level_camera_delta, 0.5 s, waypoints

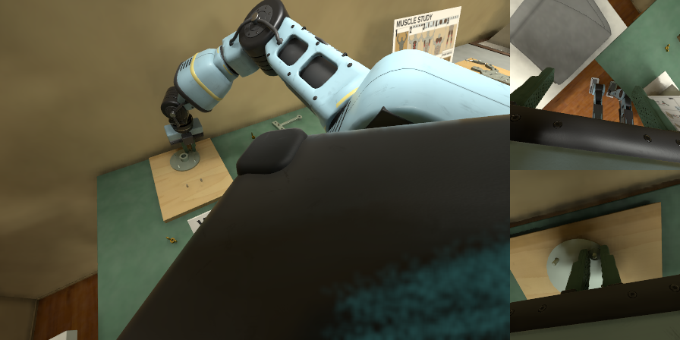R -244 511 501, -11 99 12, 89 5 46, 16. L -261 158 -188, -22 97 11, 47 1 88, 110. Base. Head -62 52. Camera 538, 0 79 62, 100 0 0

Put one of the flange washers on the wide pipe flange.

R500499500500500500506 L500500500 B500500500
